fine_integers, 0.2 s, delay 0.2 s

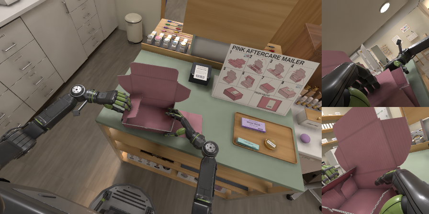R 491 -121 909, -12 91 -39, 93 24 29, 96, tips 19 -1 125, 21 100 125, 6 127 120, -2 115 117, -28 96 106. L 483 90 938, 12 -74 -67, -10 66 -75, 36, tips 15 -21 125, 21 -72 126, 4 -72 125, -13 -71 122, -27 -73 109. Base. Camera 146 -167 1580, 54 13 -83, 32 -95 5
49095,-12133,90896,-11509,-18220,-11032,9600,1890,-72,12482,2075,9993,12550,599,12692,11986,-161,11489,11727,-2776,9598,10642,48295,9046,93786,-2222,27998,-12549,3616,1534,-2060,12471,2105,-7154,12576,391,-7199,12500,-1259,-7066,12185,-2740,-7272,10919,0,0,0

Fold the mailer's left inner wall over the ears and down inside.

49002,-12047,89722,-11735,-17734,-10482,9600,1790,28,12482,2069,10000,12547,388,12344,12171,-261,11275,11834,-2763,9569,10654,48444,8730,92114,-2245,28400,-11685,1522,1529,-2841,12256,2105,-6697,12448,388,-6858,12410,-1259,-6566,12185,-2740,-6772,10919,-7,-7,-2
